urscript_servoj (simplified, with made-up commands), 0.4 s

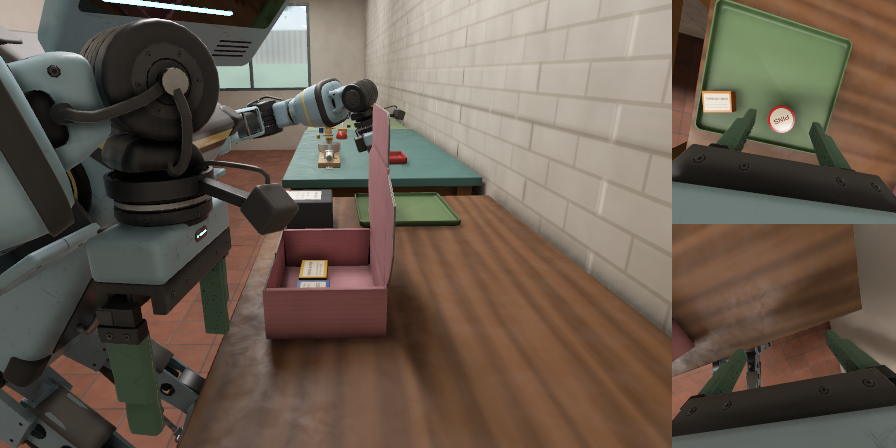R joints 157 83 -98 129 108 -105 48, 363 -378 146, 0 0 -100, 0 -100 0, 110. L joints 126 85 -77 111 84 -88 36, 487 483 108, 30 5 -95, 17 -98 0, 75. Torso joints 275. Base. Camera 522 -655 358, -13 94 -32, 99 14 -1
right: servoj([2.7441, 1.4501, -1.7180, 2.2594, 1.8858, -1.8387, 0.8460])
right: rq_move(0)
left: servoj([2.1942, 1.4824, -1.3481, 1.9432, 1.4725, -1.5380, 0.6283])
left: rq_move(81)
set_torso([0.275])
set_base([0.000, 0.000, 0.0000])

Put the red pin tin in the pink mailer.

left: servoj([2.0640, 1.5105, -1.4092, 1.9761, 1.3926, -1.3651, 0.6553])
